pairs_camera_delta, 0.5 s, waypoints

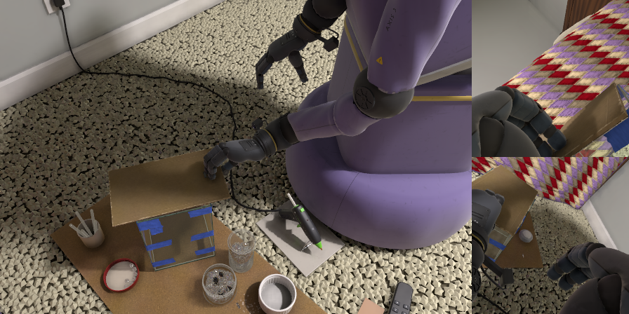R 108 -181 887, 9 65 76, -100 7 6, 83, tips 17 -11 104, 26 92 107, 7 92 107. L -48 35 869, -60 73 32, 62 17 76, 12, tips 17 -25 105, 26 -52 106, 7 -52 106. Camera 942, 0 -65 -76

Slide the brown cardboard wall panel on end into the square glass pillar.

R: position x=+0 y=+0 z=+0 | L: position x=-21 y=-49 z=-65 rotation rx=+0.3 ry=+0.7 rz=-0.6 grip=-11 thumb thumb_x=+2 thumb_y=-23 thumb_z=-9 index index_x=+0 index_y=+18 index_z=-9 middle middle_x=+0 middle_y=+11 middle_z=-4
